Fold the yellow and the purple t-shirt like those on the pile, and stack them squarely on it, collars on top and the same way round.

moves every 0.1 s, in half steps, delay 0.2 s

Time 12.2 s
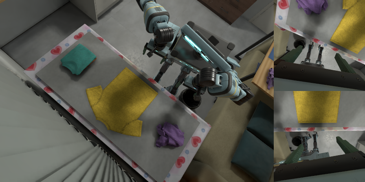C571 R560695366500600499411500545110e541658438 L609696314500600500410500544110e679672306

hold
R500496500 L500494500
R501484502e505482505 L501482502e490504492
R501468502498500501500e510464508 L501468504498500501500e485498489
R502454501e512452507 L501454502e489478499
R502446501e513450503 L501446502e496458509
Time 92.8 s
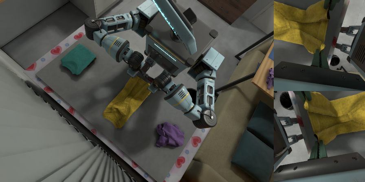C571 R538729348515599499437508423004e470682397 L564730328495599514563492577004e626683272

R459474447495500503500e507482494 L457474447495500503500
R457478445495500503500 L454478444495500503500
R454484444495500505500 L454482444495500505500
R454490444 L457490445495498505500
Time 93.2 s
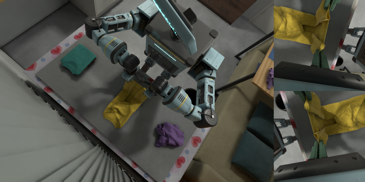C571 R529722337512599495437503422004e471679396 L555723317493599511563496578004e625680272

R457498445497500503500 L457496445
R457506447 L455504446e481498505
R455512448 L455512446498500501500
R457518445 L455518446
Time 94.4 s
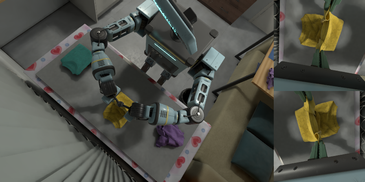C571 R502732304511599494437502422004e479684382 L528733283492599510563497578004e610685277

R476542471502500499500 L476542471502500499500
R484530479502500499500 L484532479502500499500
R494516491 L491516490
R499506498
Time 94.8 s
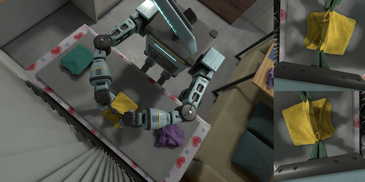C571 R496742296512599496437505422004e484690376 L522743276494599512563495578004e602691280

R498500501
hold
hold
hold
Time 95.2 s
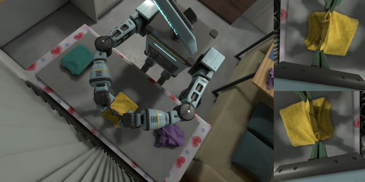C571 R495743296513599496437505422004e485691374 L521744275494599512563495577004e601692281

R497506495 L497506495
R491512490502500499500 L493512489502498499500
R488522485501500498500 L490522484503498497500
R485528481501500498500 L487528481
R485532481503500497500 L485532481501500498500
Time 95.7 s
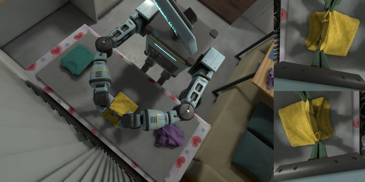C571 R494744295513599497437506422004e487691373 L521745274494599512563494578004e600692282

R487532483 L487532483501500498500
R488534485502500499500 L490534486501500498500
R488534487502500499500 L493534487
R491528490502500499500 L494530491502500499500
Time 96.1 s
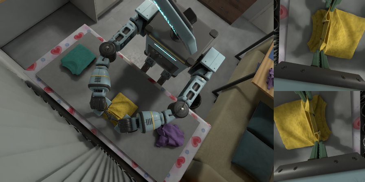C571 R491751291515599499437509422004e493695368 L518752270496599514562491578004e594695286

R494522493502500499500 L496522493
R495512497 L499512496
hold
L500500500
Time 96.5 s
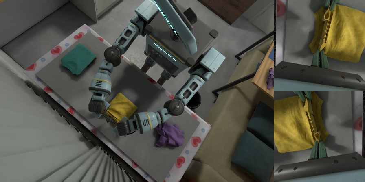C571 R489757288516599500438510423004e500698363 L517758268497599516562490578004e589698290

R500500500
hold
hold
hold
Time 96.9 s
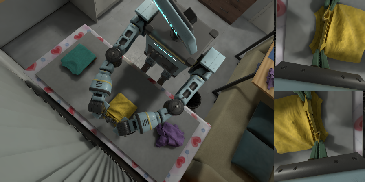C571 R489757288516599500437510423004e501698362 L517758268497599516562490578004e589699290

hold
R497498497496500501520 L497496497498500501520
R496494493495500503500 L492492494495500503500
R491492490492500508500 L489492488491500506500
R490492486488500509500 L488492485488500509500e512486489
R488492485486500510500 L488490485486500510500
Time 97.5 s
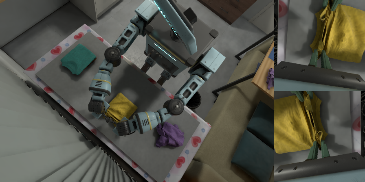C571 R488757288515599498437508422020e499698363 L516758267496599514562492578020e589698290

R488490487486500510500 L489488488486500510500
R494480493488500509500e470482518 L494480493490500509500
R498468499492500508500 L499466496492500508500
R501456502493500506500 L500456500493500506500
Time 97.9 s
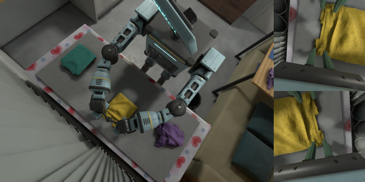C571 R486755285507599489437496422024e494697367 L513756265489599504563504578024e592696287

R503452503495500503500 L503454503495500503500
R506458507 L504458507
R509468512 L509468510
R513474517501500498500 L512474515502500499500
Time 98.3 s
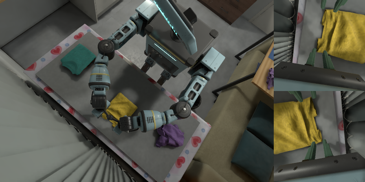C571 R486746285502599484438489423024e489691371 L513747264484599499562511578024e597692284

R516476523503500497500 L518476520504500499500
R522478527 L521480526503500497500
R526478530503500497500 L525480531503500497500
R528482538503500497500e477484524 L528482536503500497500
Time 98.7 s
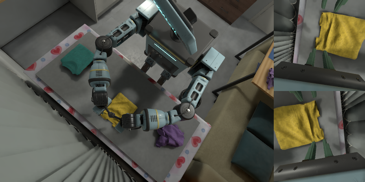C571 R489740289503599484437490423024e486688374 L516741267484599500562510578024e600689282

R531486541503500497500e476484529 L531484540503500497500e531486486
R537488546503500497500 L534488545e533486485
R539492548 L537490546503500497500
R533496541 L533496539
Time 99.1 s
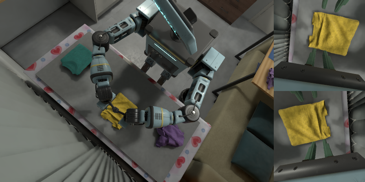C571 R495736296505599486437492423024e481685380 L522737275486599502562507578024e606686278

R524498529503500497500 L524498529
R512498515 L512500515502500499500
hold
hold
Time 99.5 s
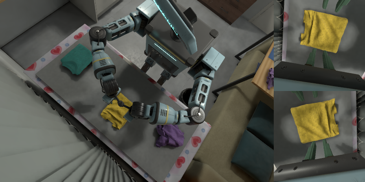C571 R502735305506599488437494422024e477685385 L529736283487599503562506578024e612686276

hold
R511504512499498502520 L510504514498500501520
R521510526497498503500 L524508527
R530516538495500503500 L535516538497500503500
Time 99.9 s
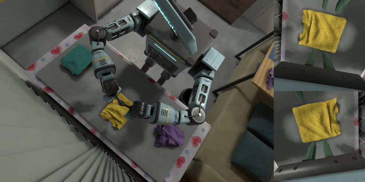C571 R502735305507599489437495422024e477685385 L529736284488599504562505578024e612686276

R536522544495500503500 L541524547495500505500
R538528544495500503500e485504522 L541532547495502503500e534508489
R535534538495500505500 L536534542495502503500e527506491
R527538532495500505500 L529536534495500503500
